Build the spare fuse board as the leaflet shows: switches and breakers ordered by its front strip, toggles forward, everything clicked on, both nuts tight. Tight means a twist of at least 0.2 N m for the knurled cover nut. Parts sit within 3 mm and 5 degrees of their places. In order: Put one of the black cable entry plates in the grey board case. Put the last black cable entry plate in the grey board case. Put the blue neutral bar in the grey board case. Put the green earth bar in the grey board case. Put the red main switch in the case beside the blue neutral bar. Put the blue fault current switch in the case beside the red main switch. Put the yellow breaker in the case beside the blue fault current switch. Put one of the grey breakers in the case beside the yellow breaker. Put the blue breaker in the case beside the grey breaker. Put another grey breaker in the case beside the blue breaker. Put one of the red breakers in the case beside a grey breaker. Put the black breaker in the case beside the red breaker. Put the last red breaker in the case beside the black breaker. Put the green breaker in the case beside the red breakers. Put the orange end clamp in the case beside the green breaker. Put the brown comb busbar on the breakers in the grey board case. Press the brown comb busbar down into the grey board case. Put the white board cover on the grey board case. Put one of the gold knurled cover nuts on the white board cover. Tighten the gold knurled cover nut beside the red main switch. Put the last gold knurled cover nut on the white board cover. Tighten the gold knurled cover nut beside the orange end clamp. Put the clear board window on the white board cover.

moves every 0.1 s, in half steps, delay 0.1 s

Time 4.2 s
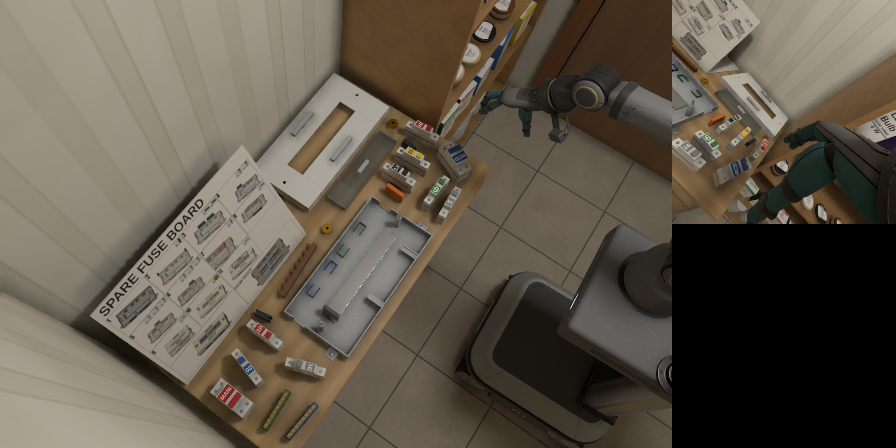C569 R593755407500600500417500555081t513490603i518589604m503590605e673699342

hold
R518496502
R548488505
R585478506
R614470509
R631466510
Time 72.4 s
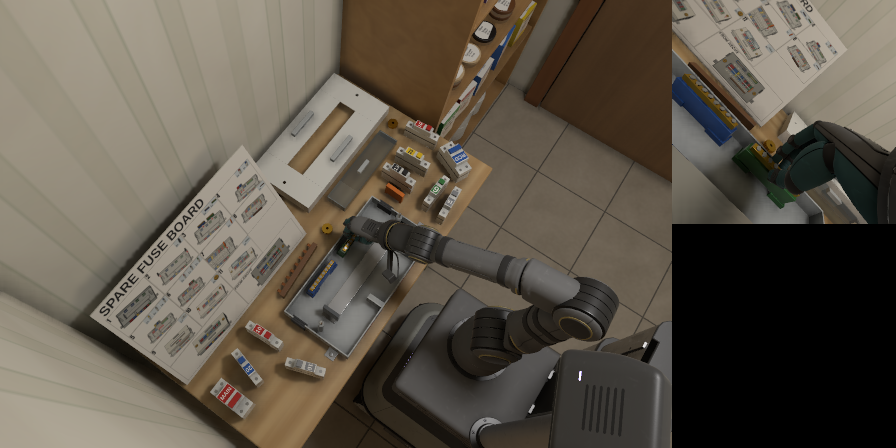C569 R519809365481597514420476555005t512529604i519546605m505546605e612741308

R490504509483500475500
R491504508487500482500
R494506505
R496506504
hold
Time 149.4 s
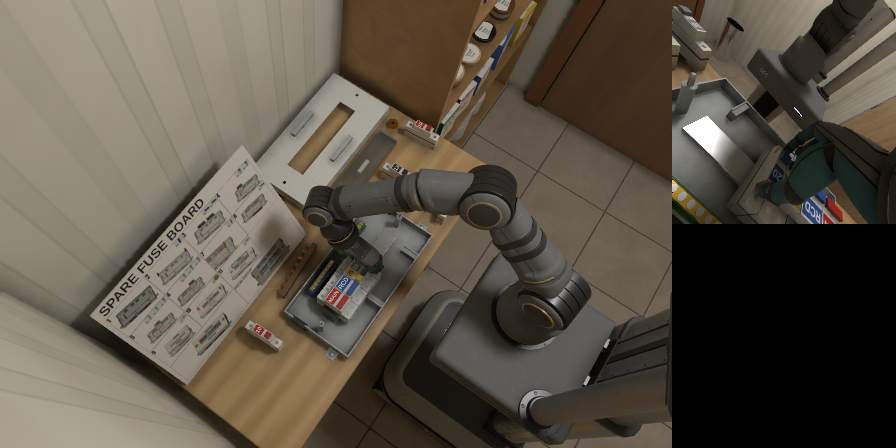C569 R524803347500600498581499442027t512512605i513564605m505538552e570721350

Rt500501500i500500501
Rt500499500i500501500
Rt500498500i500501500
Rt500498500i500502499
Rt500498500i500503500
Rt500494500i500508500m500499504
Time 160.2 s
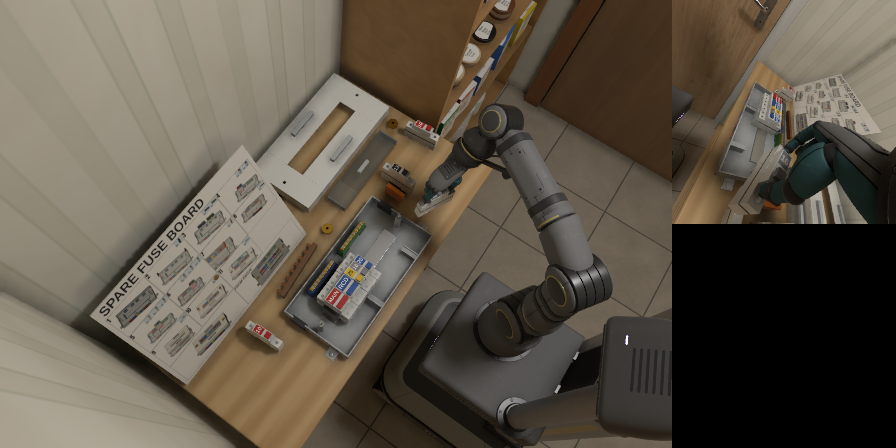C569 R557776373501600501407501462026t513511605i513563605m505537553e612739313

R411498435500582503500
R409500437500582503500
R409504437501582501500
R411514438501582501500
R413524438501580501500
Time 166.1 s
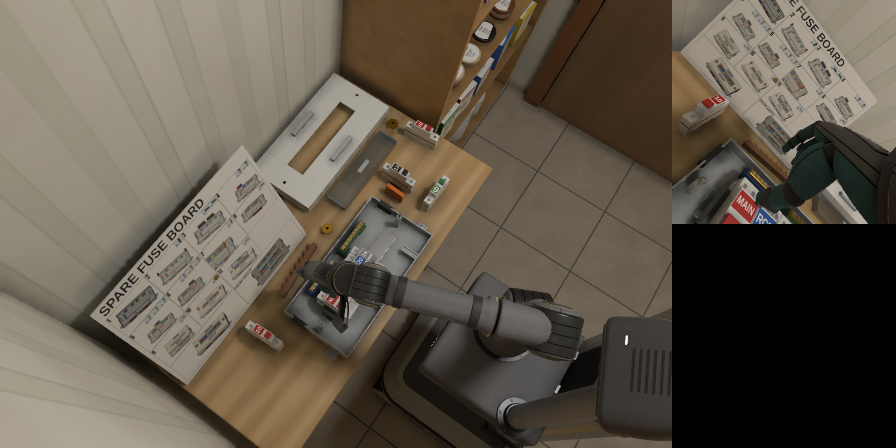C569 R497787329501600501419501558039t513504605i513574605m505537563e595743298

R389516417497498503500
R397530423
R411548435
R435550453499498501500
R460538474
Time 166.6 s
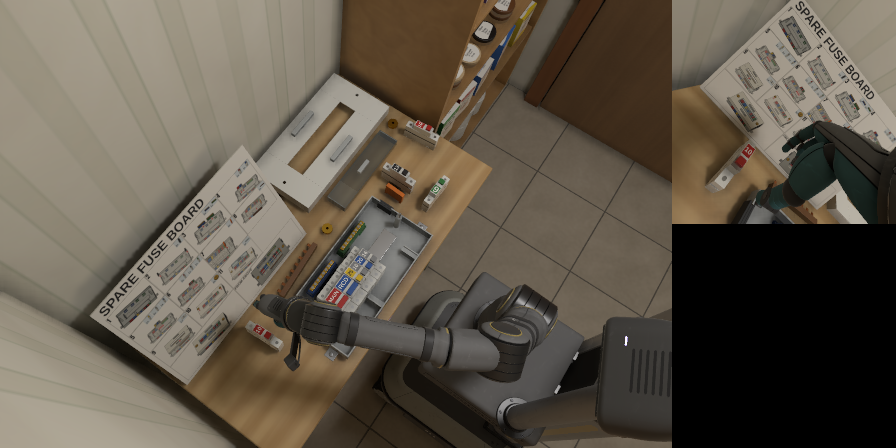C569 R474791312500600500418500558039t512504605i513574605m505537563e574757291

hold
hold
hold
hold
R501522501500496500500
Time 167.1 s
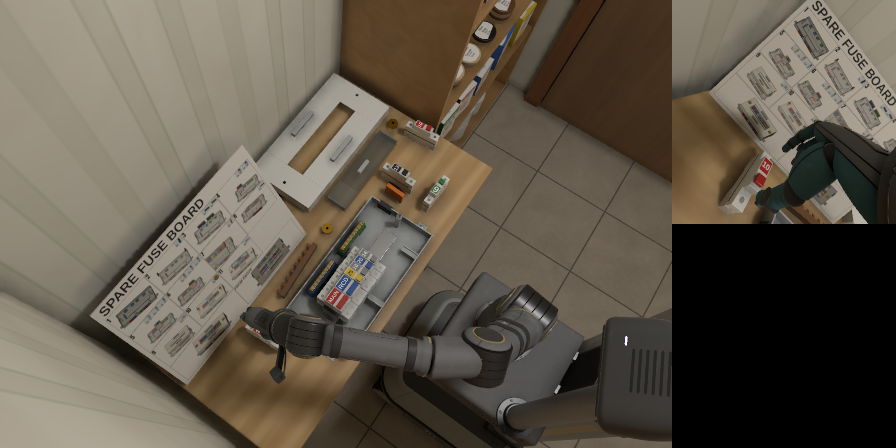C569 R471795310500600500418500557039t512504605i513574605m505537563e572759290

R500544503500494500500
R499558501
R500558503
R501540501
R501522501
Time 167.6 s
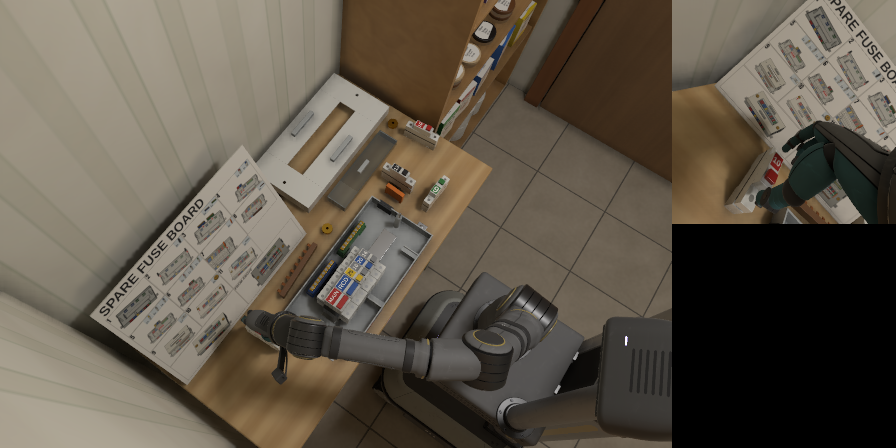C569 R471802310500600500417500555039t512504605i513574605m505537563e572759289

hold
hold
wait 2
Rt500504500i500495500
hold
Ri500495500
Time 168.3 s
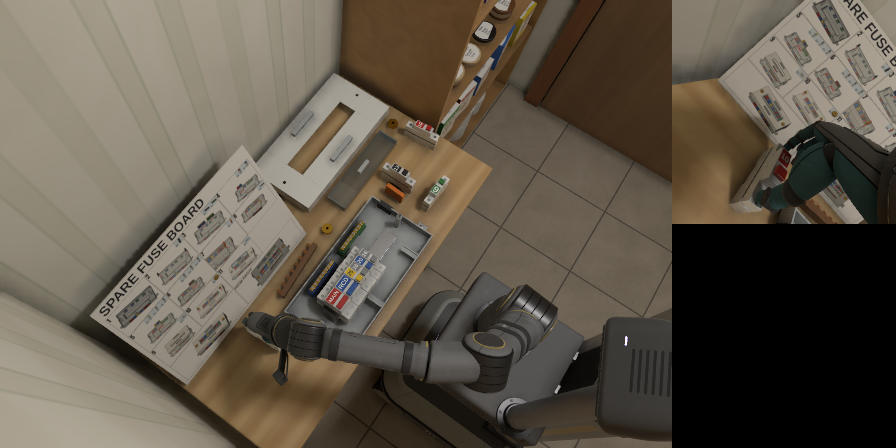C569 R471805310500600500417500555038t513505605i513573605m505537563e572760288

Rt500503500i500495500
Rt500503500i500495500
Rt500503500i500495500
Rt500504500i500501500
Rt500504500i500502500
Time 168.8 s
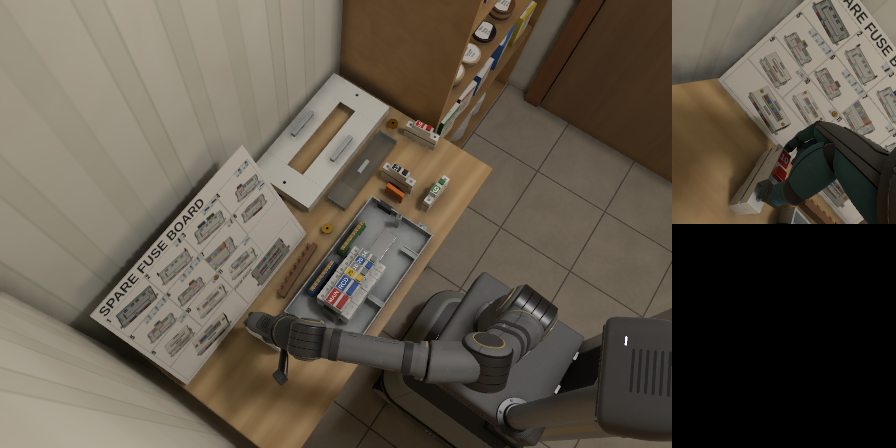C569 R471805310500600500417500555029t512510605i513565605m505537563e572760288

Rt500505499i500494499m500500499
Rt501510499i501486498m500500497
Rt501515498i502481497
Rt501516498i502484497m500500497
R501480501t501518497i502483497m500500497
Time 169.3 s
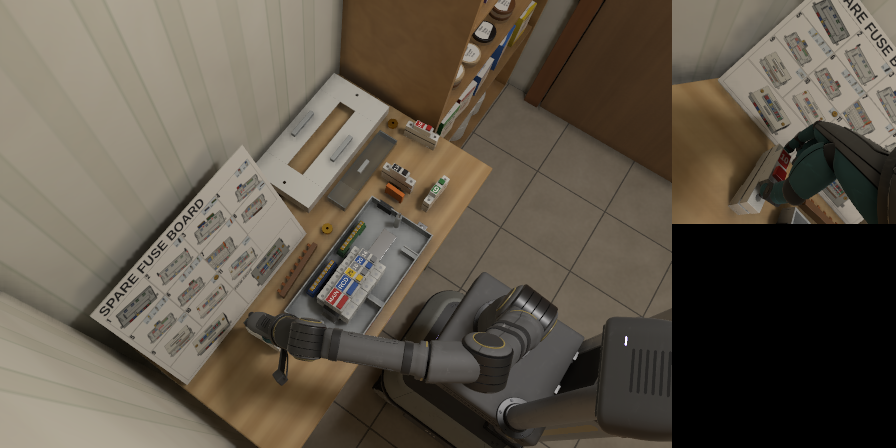C569 R471805310500600500417500555026t513511604i513564605m505537560e572760288

R500448503
R500408503m500500497
R500376503
R514368512
R540376531m500500498
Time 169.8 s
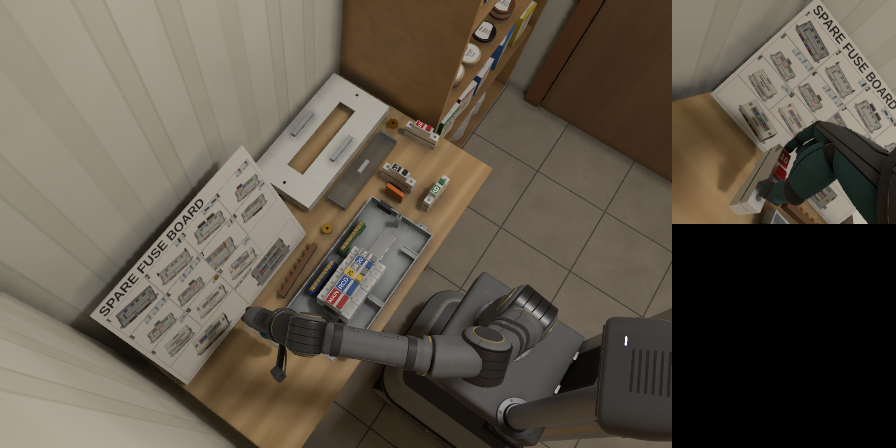C569 R471789310500600500417500555026t513512604i513564605m505537556e571758292

R570402555500502500500e555446531
R596434575
R614462588500504500500m500501498
R622482594
R622498594500504497500e621444552
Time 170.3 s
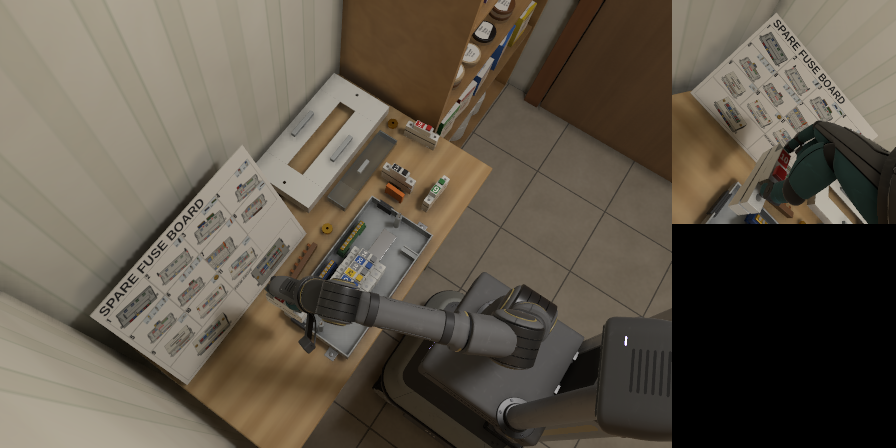C569 R486775321499600500417499556026t513512604i513564605m505537554e582749296

R618508596e603464530
R615512593e586484499
R618508596499504496500e576498474
R622504594e568506462
R625506597500504500500
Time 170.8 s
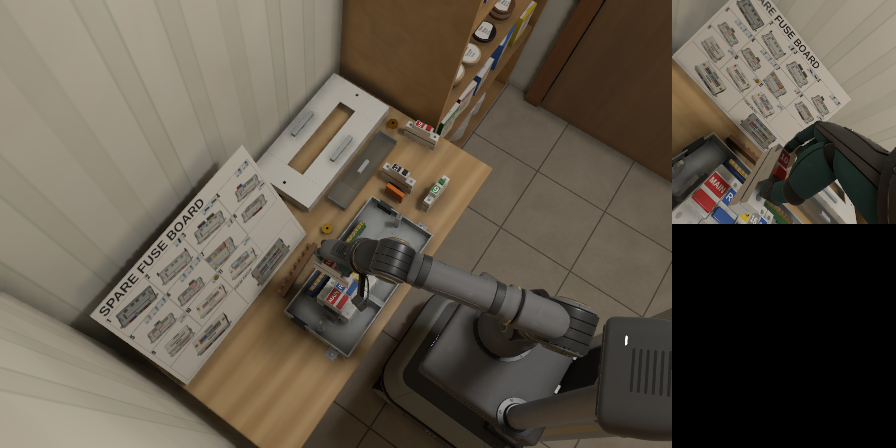C569 R509776339500600500418500558026t512512604i513564605m505538553e603742300

R616522591500504500500
R599554578
R574580557
R544594533500502500500
R522586518
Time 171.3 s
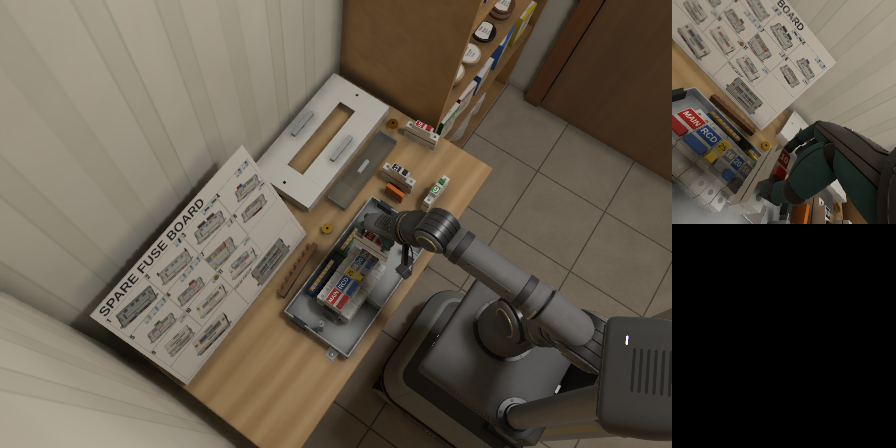C569 R528785354500600500419500559026t512512604i513564605m505538553e613743294

R510558507
R503530503
hold
hold
hold
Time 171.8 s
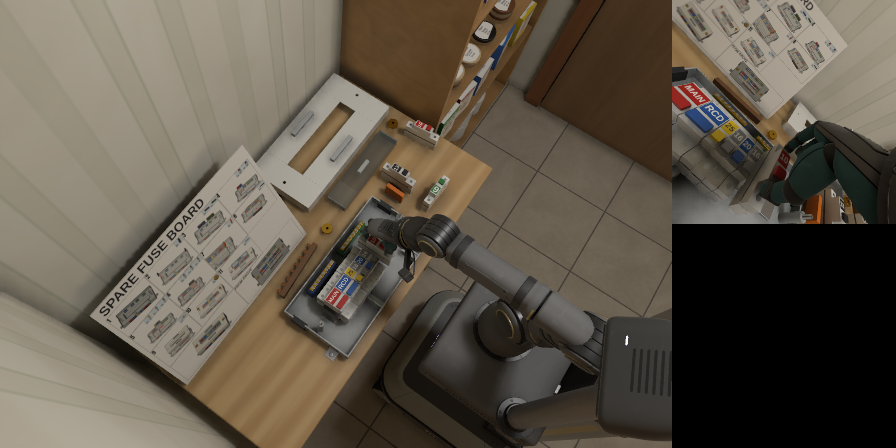C569 R530794355500600500420500560026t512512604i513564605m505538553e614744294

R496510501
R493520498501502501500
R493530498
R494532497
R496530498
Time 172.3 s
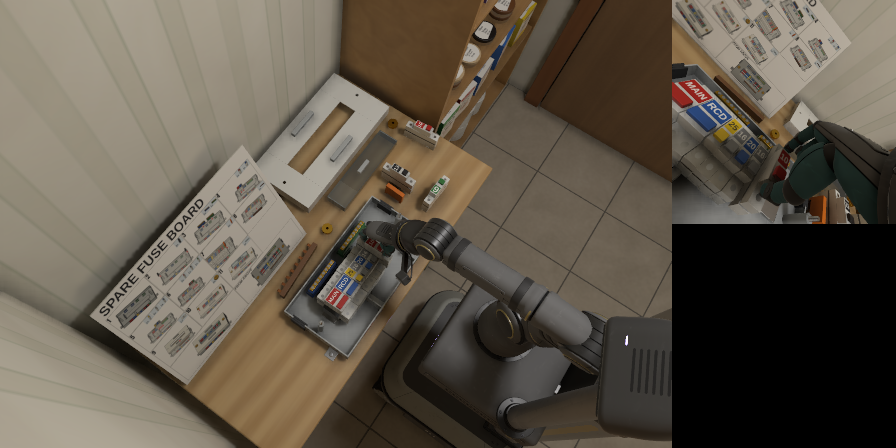C569 R529798355500600501420499560026t512512604i513564605m505538553e614744294

R497528500
R497522500
R499520501
R500522503
R501524501
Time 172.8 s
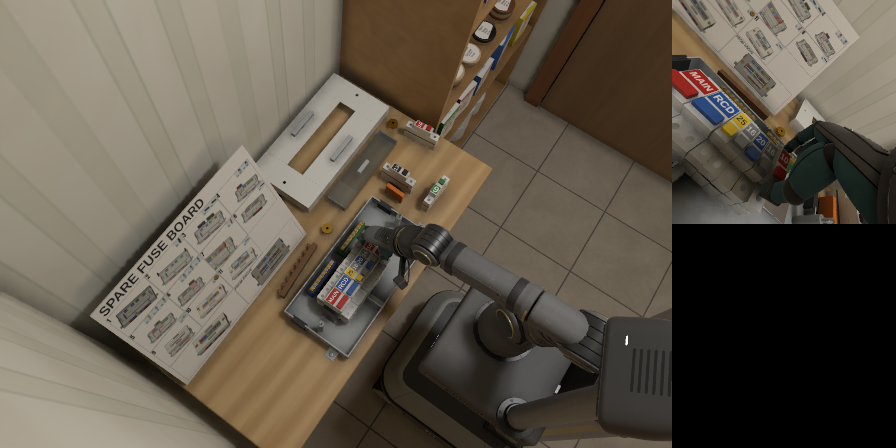C569 R529802355499600501420499560026t512512604i513564605m505538553e614743294

R501524501
R500526500t502517497
R500526503
R500518503
R500504503e496504493
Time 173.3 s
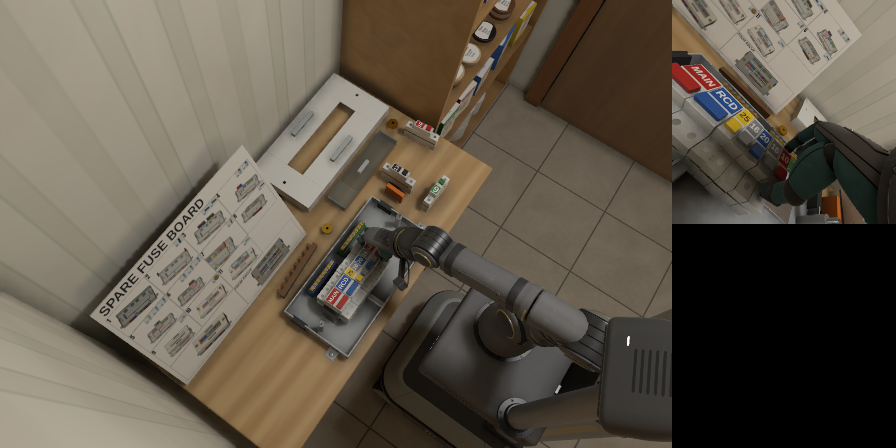C569 R529804355499600501420498560026t512512604i513564605m505538553e613743295

R501492501
R501490501
R501490501
hold
Rt501516498i502482496
hold
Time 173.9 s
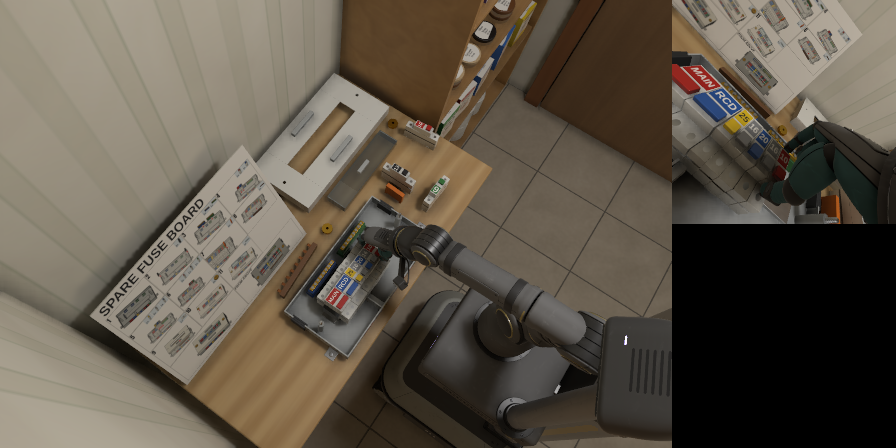C569 R529804355499600501420499560026t513512605i514564606m505538553e613744294

hold
Rt500508499i500491499
Rt500500499i499500500
Rt500499500i500501500
Rt500499500i500502500
Rt500498500
Rt500498500i500502500
Rt500493500i500508500m500499503
Rt500495500m500500505
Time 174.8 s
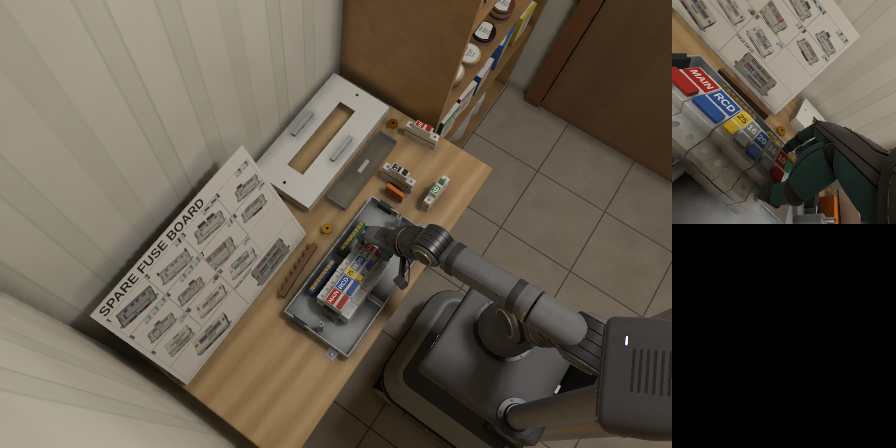C569 R529803355499600501420499560031t513509604i513567606m505538553e613744294

Rm500500505
Ri500502499m500500505
R499482501m500500504
R500452503m500499504
R506428521
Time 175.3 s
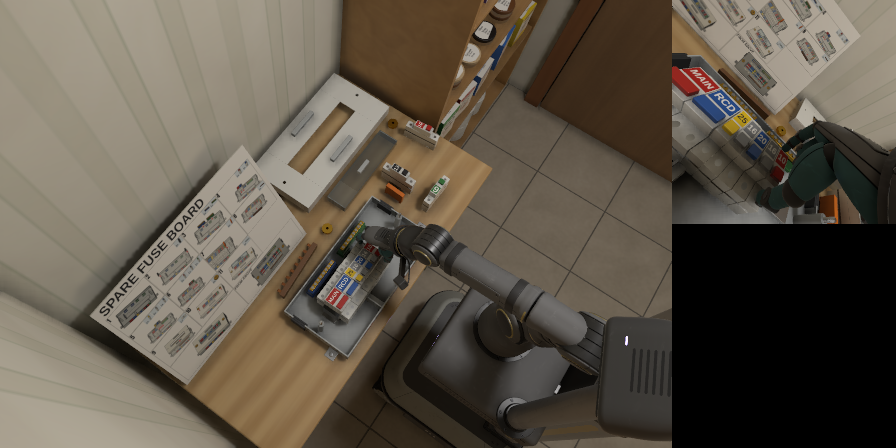C569 R529803355499600501420499560039t513504604i513574605m505537560e613744294

R517420555
R531432591499498499500
R540452618
R545472635
R548488641
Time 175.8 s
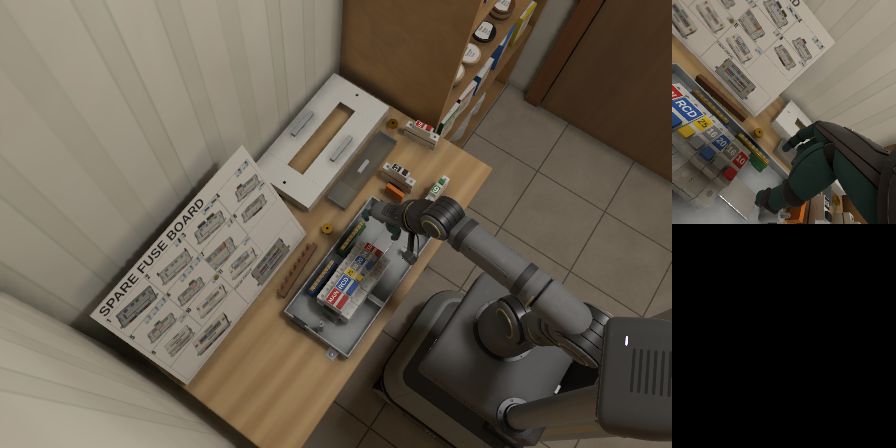C569 R533789365500600500420499560039t513504604i513575605m505536562e612742298

R549500645500498500500
R550508644
R548522635
R542540616
R530546586501500499500
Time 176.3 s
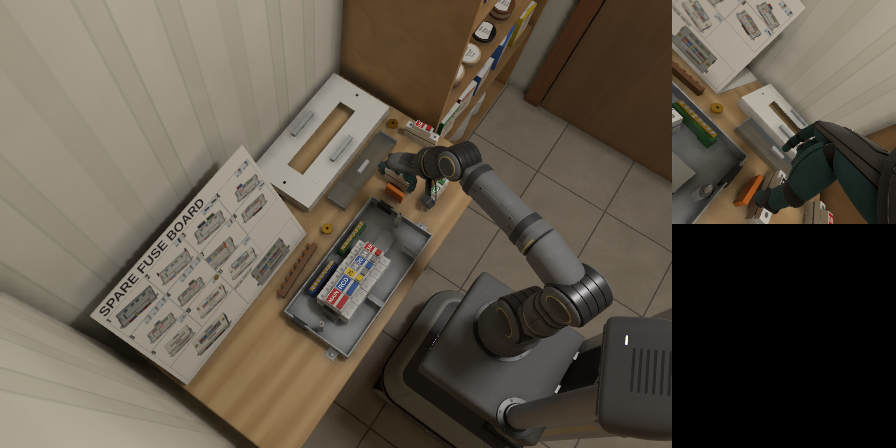C569 R542789393500600500419500559039t513504604i513575605m505536562e608739315

R518534552
hold
R502506509
hold
hold
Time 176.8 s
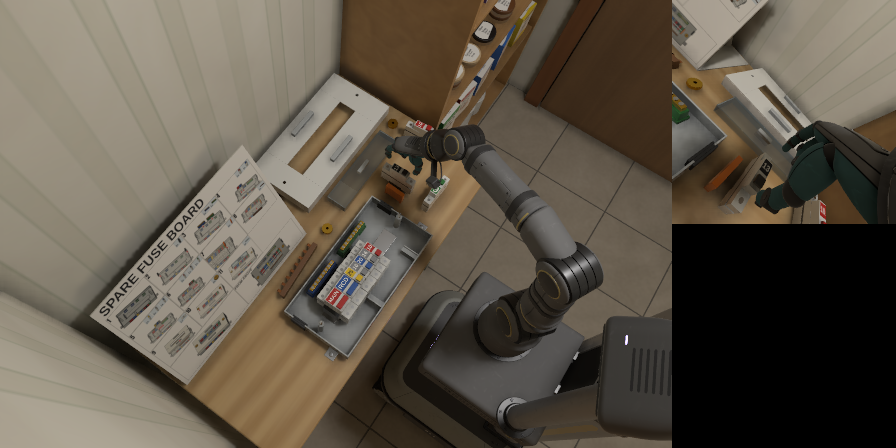C569 R546795404500600500419500559039t513504604i513575605m505536562e606739323

hold
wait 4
R499522501499498501500
R499546501
R499560501
R499560501
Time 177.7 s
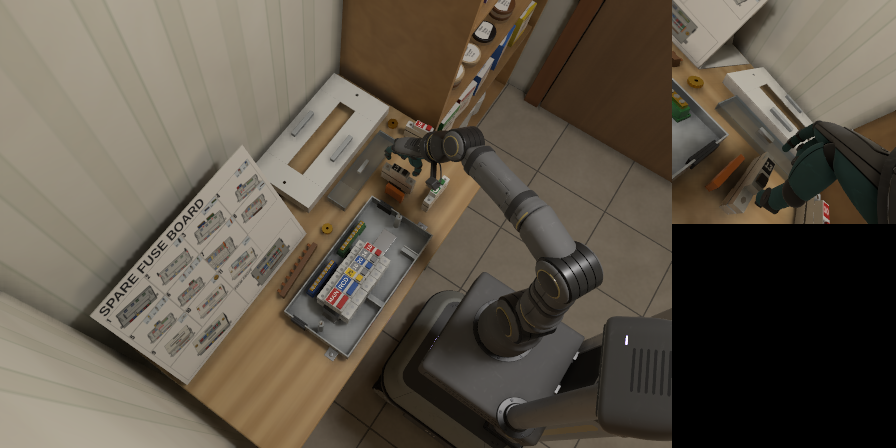C569 R546797404500600500419500558039t513504604i513575605m505536562e606739323

R500542500
R500524500
hold
hold
hold
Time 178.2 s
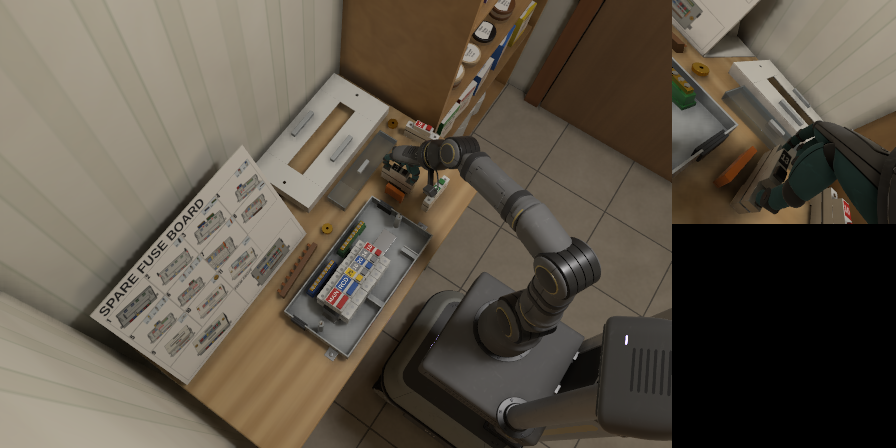C569 R546805403500600500419500558039t513504604i513575605m505536562e606739325

hold
Rt500505500i500494500
hold
Rt500505500i500494500
Rt500504500i500494500
Rt500504500i500495500
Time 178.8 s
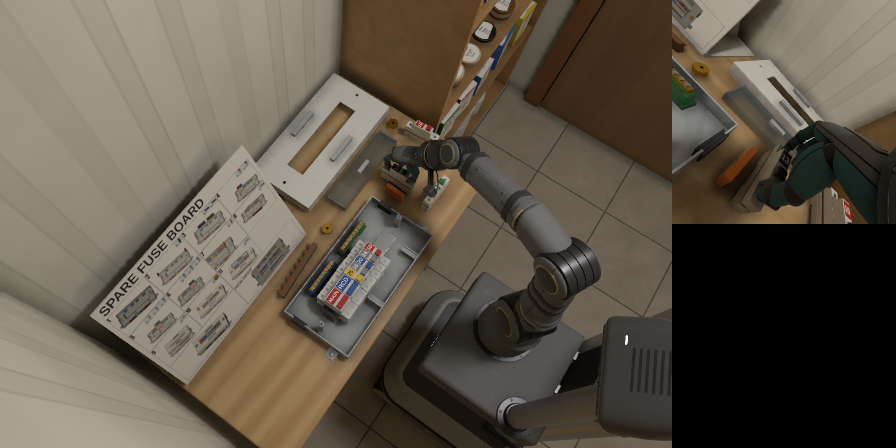C569 R546805403500600500419500558031t513509604i513569605m505536562e606739325

Rt500504500i500495500
Rt500499500i499500500
Rt500505500i500495500
Rt501511499i501488499m500500498
Rt501517498i502483497m500500497
R499484501
R499452501t501518497i502483496m500500497
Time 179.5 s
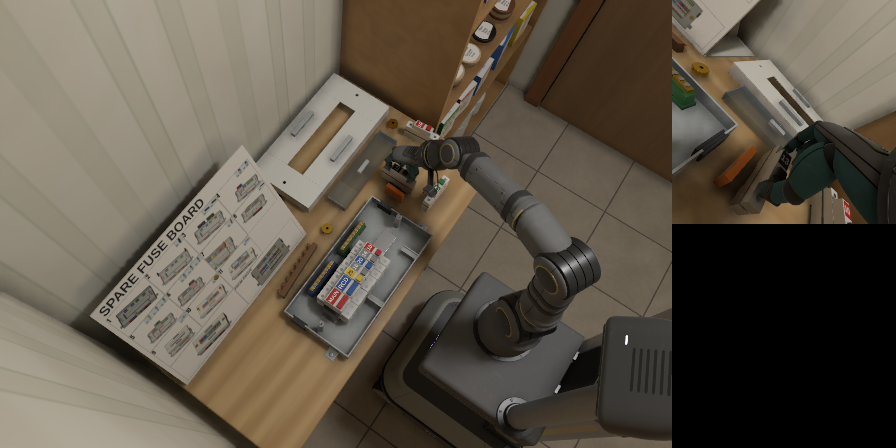C569 R546805403500600500419500558026t513512605i513564605m505536560e606739325

R499414501m500500497
R500384500
R496374487m500500497
R490376463
R479400430
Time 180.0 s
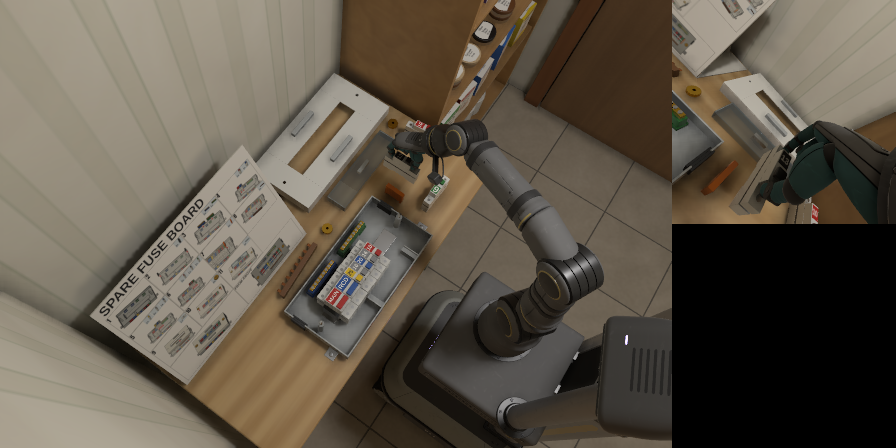C569 R545785402500600500419500558026t512512605i513564605m506537556e607738321

R470430397m500500498e514502430
R463460377e516506417
R460482365
R459500361
R458512359m500501499
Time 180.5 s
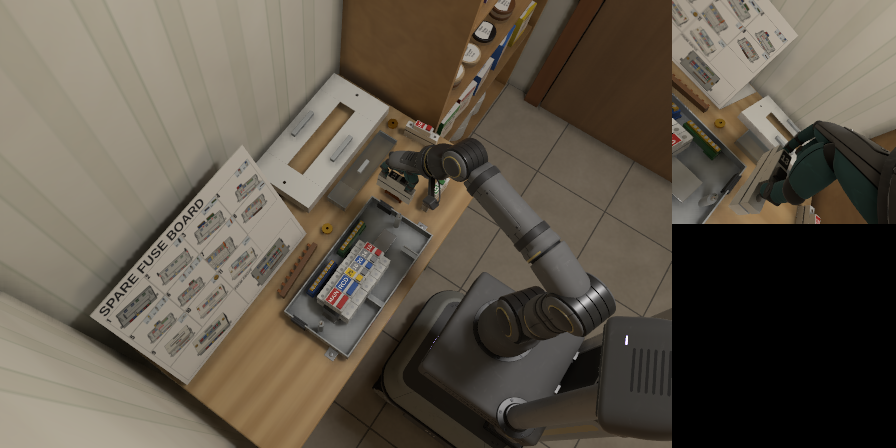C569 R539776382500600500419500558026t512512605i513564605m506537554e609739309

R463534374
R469564398
R480588431
R490596463
R496580484
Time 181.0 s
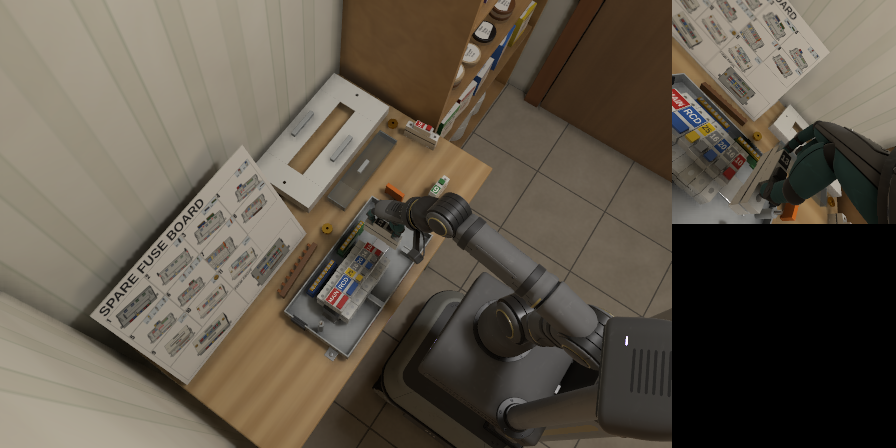C569 R533786360500600500419500558026t512512605i513564605m506538553e614743296

R499550496
hold
hold
hold
R500500503
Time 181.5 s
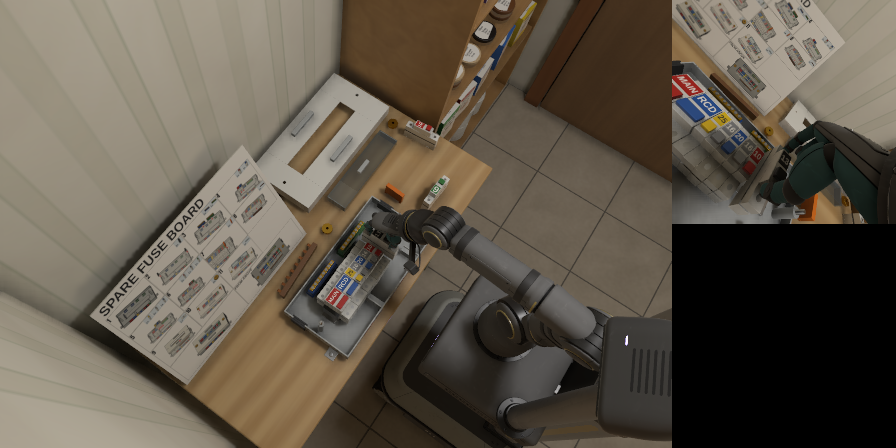C569 R532794359500600500419500558026t512512605i513564605m506538553e615743295

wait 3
R500500503
hold
hold
R497508500501502499500
R493518498
R492528497
R496532498500502497500
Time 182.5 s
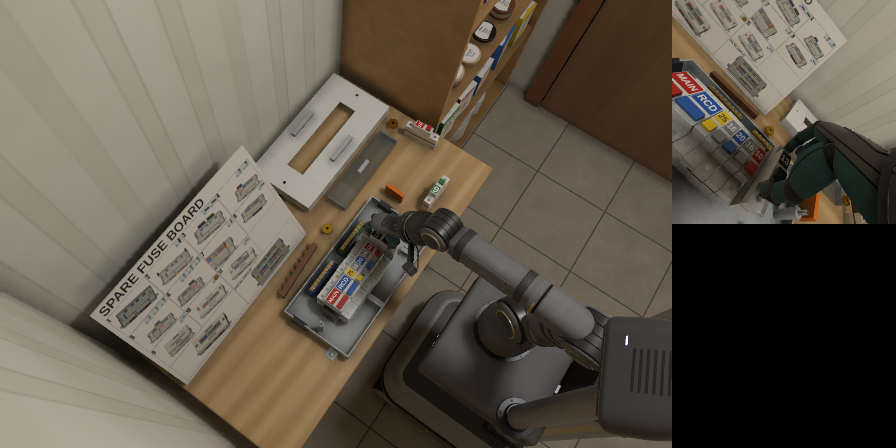C569 R532796359500600500419500559026t512512605i513564605m506538553e615743295

R497530500
R500526500
R497522500500500500500
R499520501
R500522500
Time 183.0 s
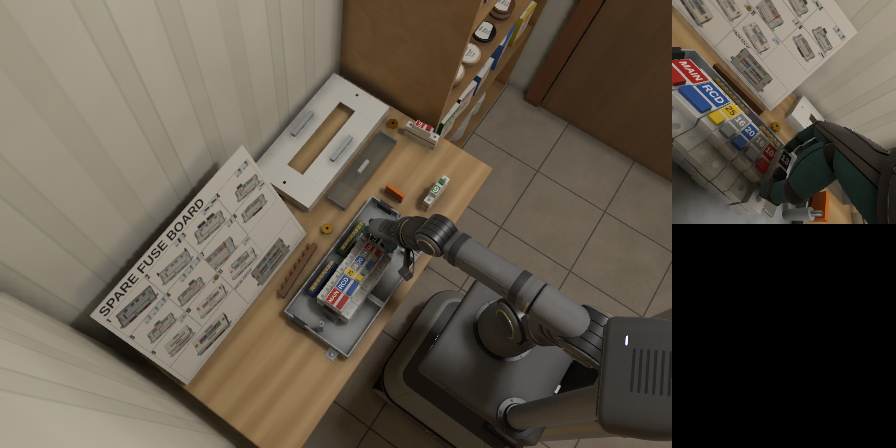C569 R531802358501600500419501559026t512512605i513564605m506538553e614743296

R501524501
R500524500
R500526500e493500498
hold
R500516503
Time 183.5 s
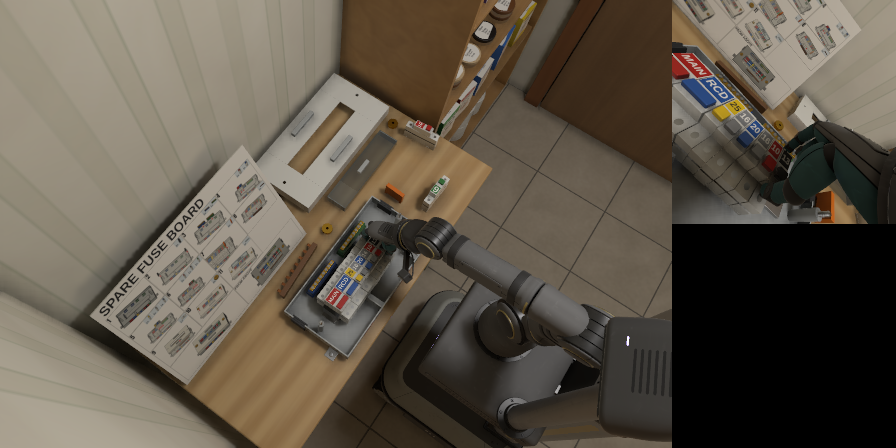C569 R531804358500600501419500559026t512512604i513563605m506538553e613742296

R500502503
R501490501
R501488501
hold
hold
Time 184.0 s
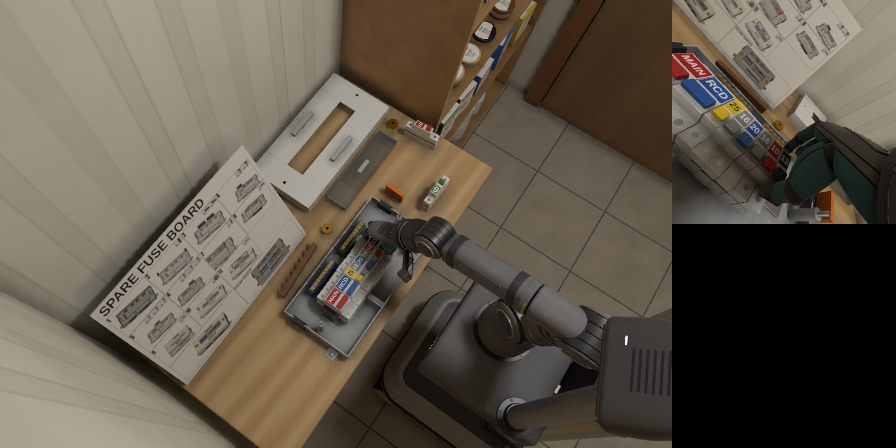C569 R531804358501600500419501559026t512512604i513564605m506538553e613743296

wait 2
Rt501509499i501491499
Rt500501500i500499500
Rt500499500i500501500
Rt500498500i500501500
Rt500498500i500502500
R500500503t500497500i500502500
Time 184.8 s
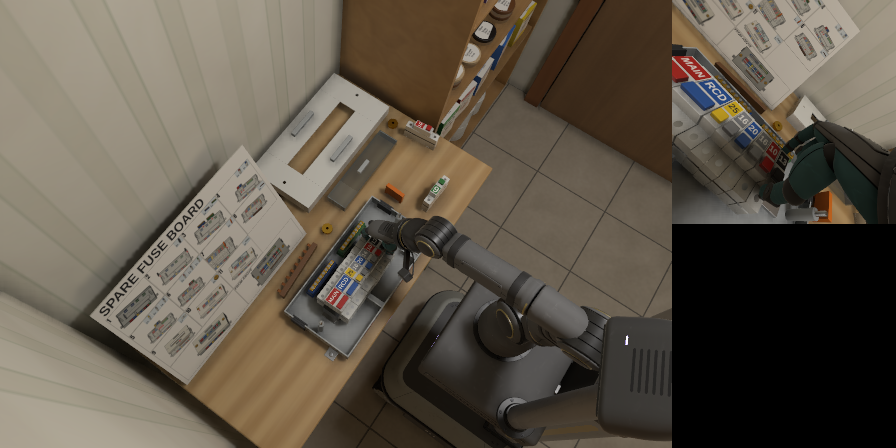C569 R531803358501600500419500559029t513510605i513566605m506538553e613743296

Rt500494500i500508500m500499503
Rt500495500m500499506
Rm500498506
Rt500499500m500500505
R500484503m500500504
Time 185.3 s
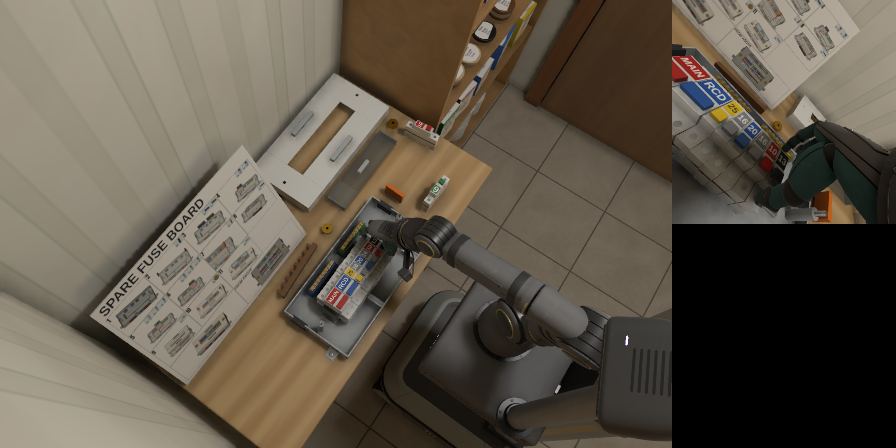C569 R531803358501600500419501559038t512504605i513574605m506536558e613743296

R500456503
R506432519i499500500
R518422546500498500500
R532430579
R541450606500496500500m500500501
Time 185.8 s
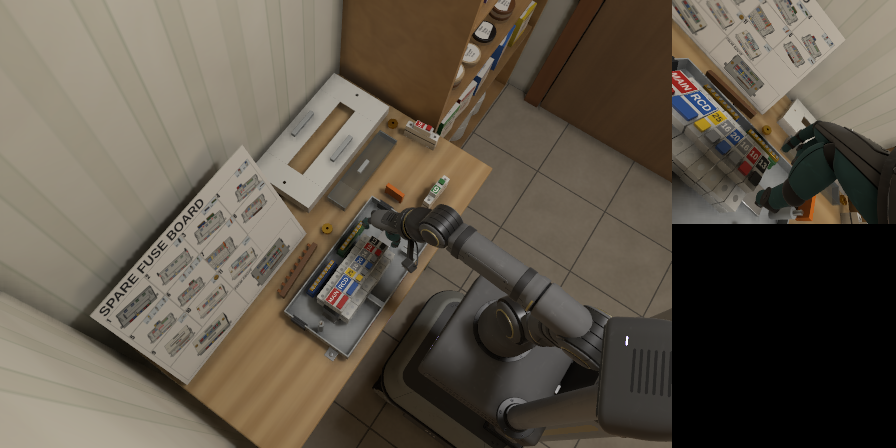C569 R533793362501600500419500559038t513504605i512574605m505536562e613743296

R547470622500496500500
R551486630500496500500
R552496631500496500500
R554500633500496500500
R554502633500496500500
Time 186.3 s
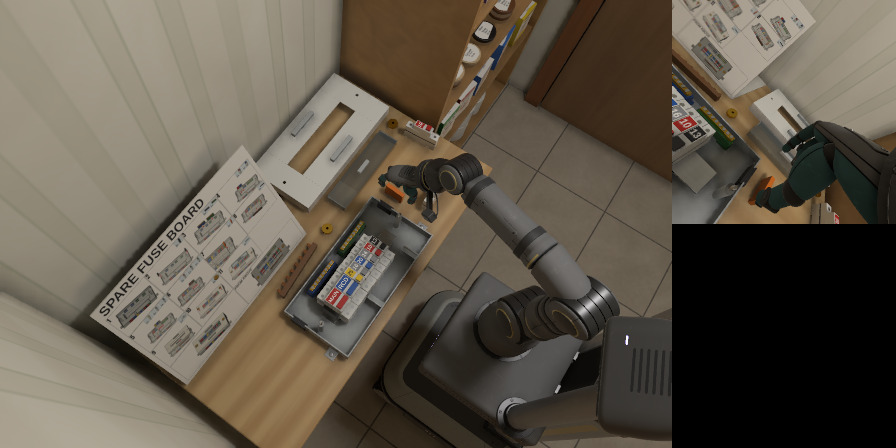C569 R542788385501600500417501556038t513504605i512574605m505536562e611739308

R554502633
R552502631501496501500
R551502632503496500500
R551504632501496501500
R552510631500496500500
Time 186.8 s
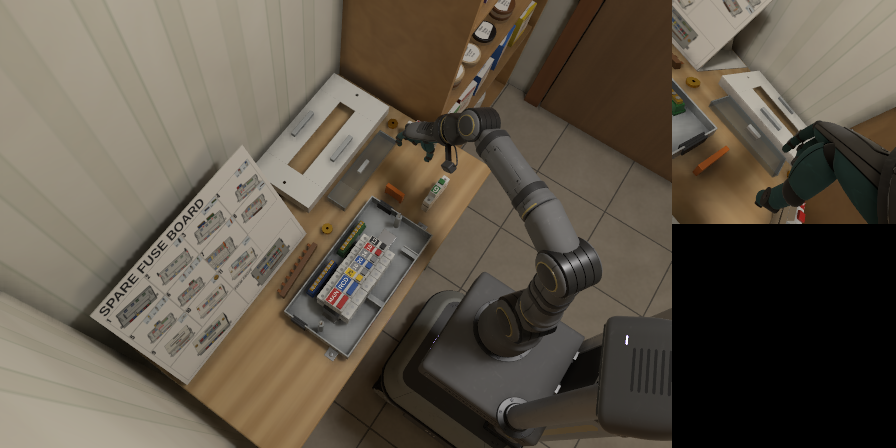C569 R552788411500600500416500554038t513504605i512574605m505536562e606739325

R550522622500496500500
R542540605
R532544576
R518534546
hold
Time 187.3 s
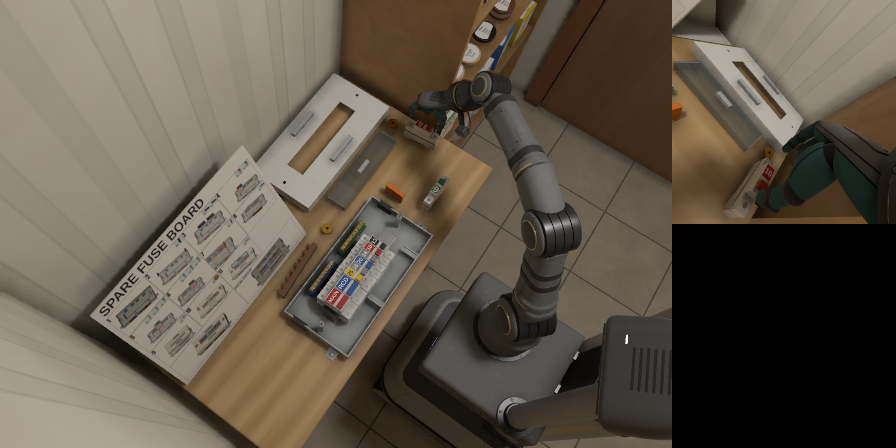C569 R561794431500600499415501552038t513504605i512574605m505536563e603743344

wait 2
R500500500
hold
R500500500500498500500
R500504500
R499522499
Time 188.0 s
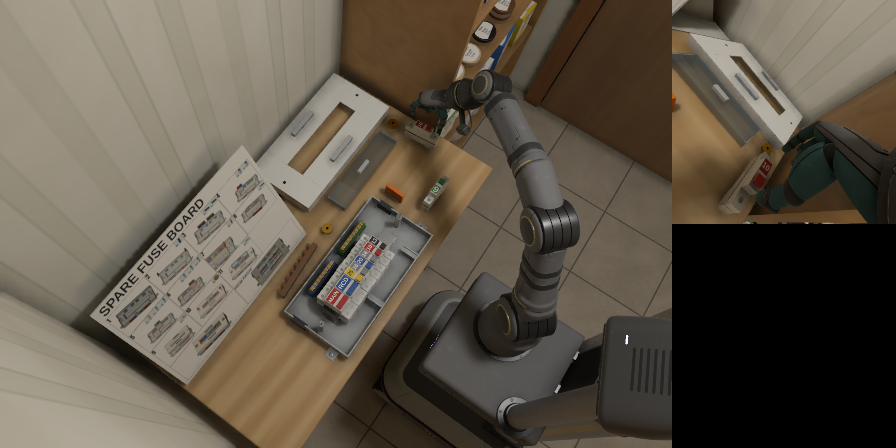C569 R562795433500600500414500552038t513504605i512574605m505536563e603744346

R499544499500498500500
R499556499
R500558500501498501500
R500540500
R500522500
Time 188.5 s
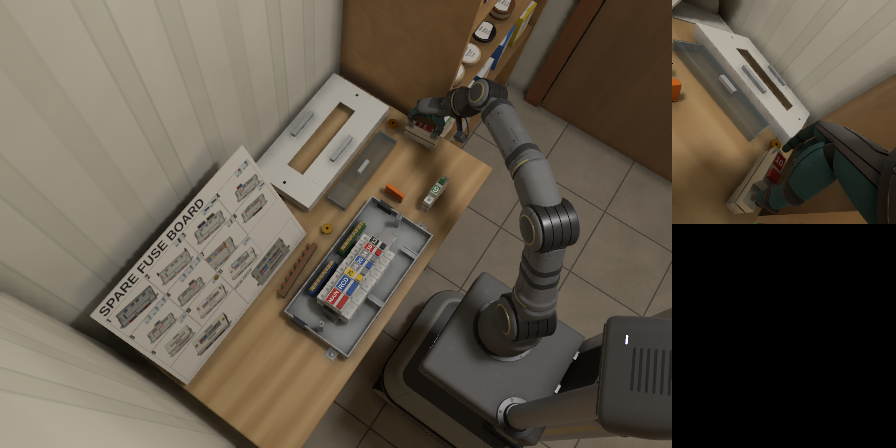C569 R562803433500600500414500551038t513504605i512574605m505536563e603745347

hold
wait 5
R499500499
hold
hold
hold
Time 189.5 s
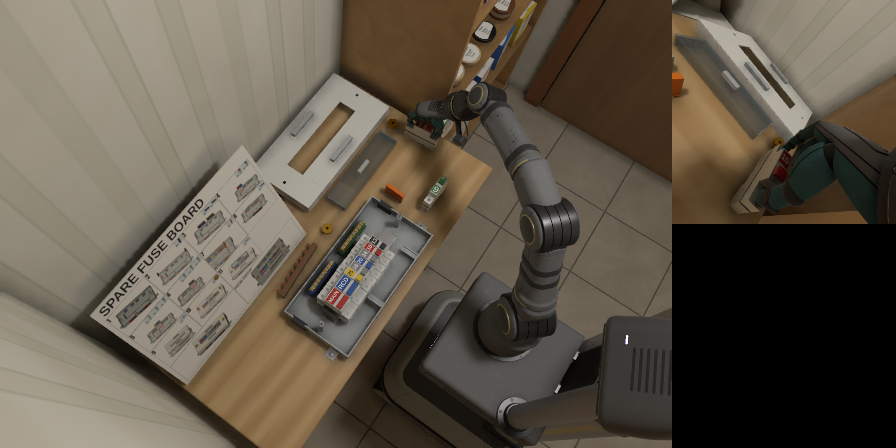C569 R561805433500600501414499550038t513504605i512574605m505536563e604745347

hold
Rt500504500i500495500
hold
hold
Rt500503500i500495500
Rt500503500i500495500
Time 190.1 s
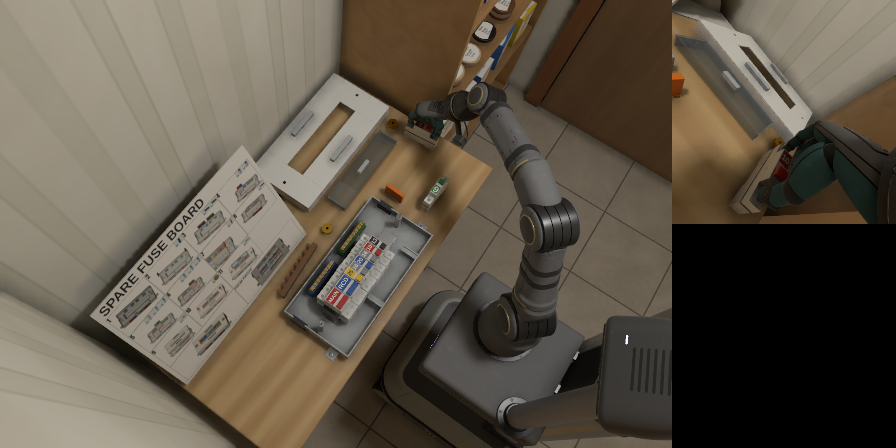C569 R561805433500600501414499550032t513508605i512569605m505536563e604745347

Rt500503500i500495500
Rt500504500i501500500
Rt500504500i500501500
Rt500502500i500496500
Rt501508499i501489499m500500498
Rt501514498i502482497m500500497
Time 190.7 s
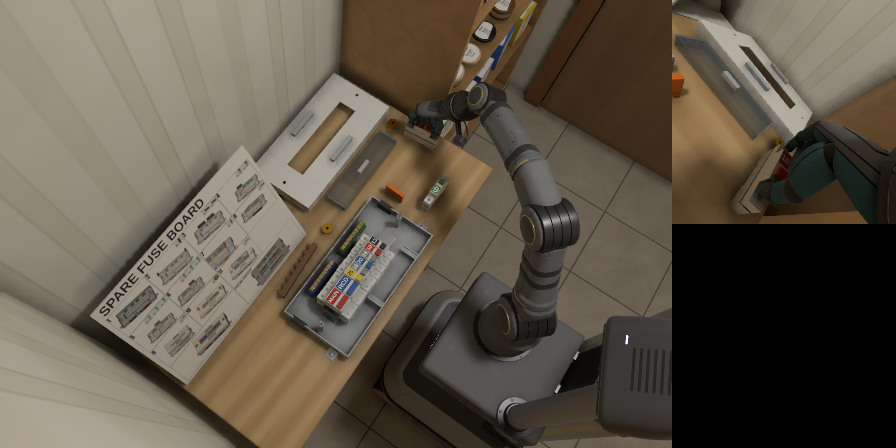C569 R561805433500600501414499550027t513511605i512565606m505536562e604745347

Rt501516497
R500482500t501518497i502482496m500500497
R500448500m500500497
R500408500
R500376500m500500497
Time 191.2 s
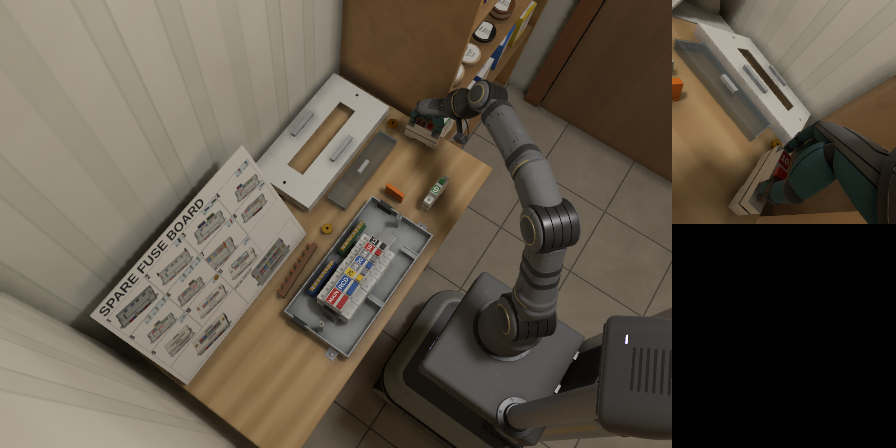C569 R561801433500600501414500550026t513512604i513564605m506536558e604744347

R494368484
R482378454499502499500
R470404417499504499500m500500498
R458436386500504500500
R452464368499506501500
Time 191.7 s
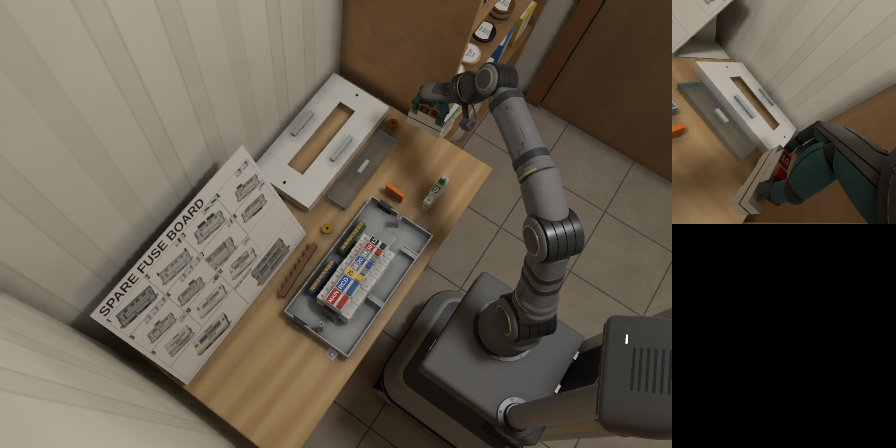C569 R558779425500600501414500551026t513512604i513564605m506536555e604742341

R449484359m500501499
R447494356500504500500
R447498356499504499500e525498391
R447500356499504499500
R447500356499506499500
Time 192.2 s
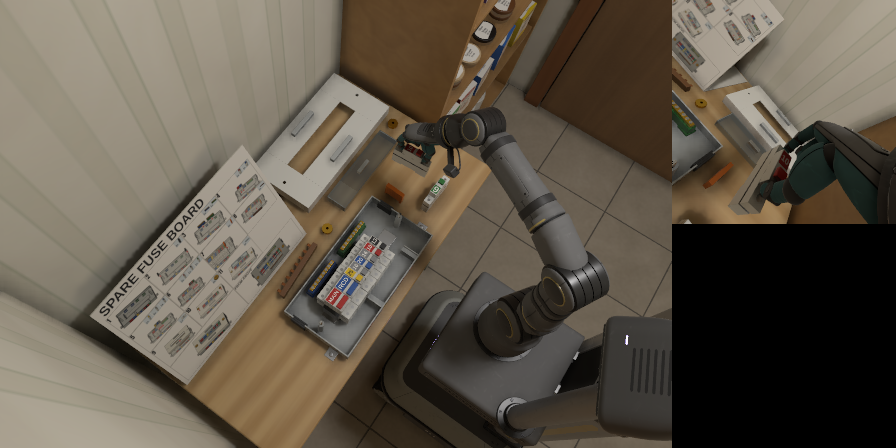C569 R547776395500600501416499554026t513512604i513564605m506537553e609739315

R447504356
R447510356500506500500
R453532369
R461564392499504501500
R472588425
